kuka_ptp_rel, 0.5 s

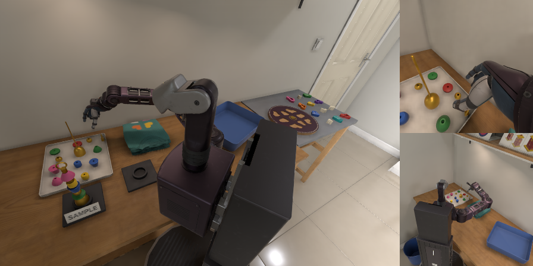R joints 88 43 -80 87 70 -55 70, 638 -114 125, 10 49 -86, 98 -19 0, 39, tips 13 4 104, 13 75 105, 5 37 63, -8 33 56, -18 33 50. Torso joints 529. Base. Camera -62 280 656, 28 -72 -63, -90 -43 10

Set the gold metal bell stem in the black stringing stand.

PTP_REL {A1 -5.16, A2 -4.88, A3 -1.60, A4 1.29, A5 -9.64, A6 2.21, A7 8.86}
GRIP(39.6)
